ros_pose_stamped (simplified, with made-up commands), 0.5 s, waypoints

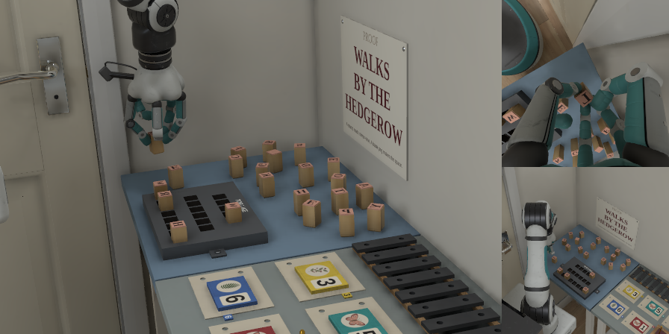R 483 350 86, 0 21 -98, 100 2 1, 16, tips 0 -23 147, 26 -9 108, 7 10 147, -7 10 146, -26 -8 108. Camera 107 -1126 559, 33 88 -34, 93 -37 -6
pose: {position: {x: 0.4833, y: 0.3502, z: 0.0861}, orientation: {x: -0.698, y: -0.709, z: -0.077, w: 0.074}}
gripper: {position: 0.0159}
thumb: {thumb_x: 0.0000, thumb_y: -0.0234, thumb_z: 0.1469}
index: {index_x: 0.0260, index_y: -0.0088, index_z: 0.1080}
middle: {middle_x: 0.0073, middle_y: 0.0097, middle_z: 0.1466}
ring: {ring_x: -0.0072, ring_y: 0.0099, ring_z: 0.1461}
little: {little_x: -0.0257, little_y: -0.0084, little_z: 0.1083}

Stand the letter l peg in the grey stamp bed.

pose: {position: {x: 0.4919, y: 0.2874, z: 0.0937}, orientation: {x: -0.524, y: -0.848, z: -0.063, w: 0.044}}
gripper: {position: 0.0015}
thumb: {thumb_x: 0.0000, thumb_y: -0.0135, thumb_z: 0.1423}
index: {index_x: 0.0261, index_y: -0.0089, index_z: 0.1080}
middle: {middle_x: 0.0044, middle_y: 0.0022, middle_z: 0.1423}
ring: {ring_x: -0.0043, ring_y: 0.0033, ring_z: 0.1422}
little: {little_x: -0.0262, little_y: -0.0084, little_z: 0.1088}
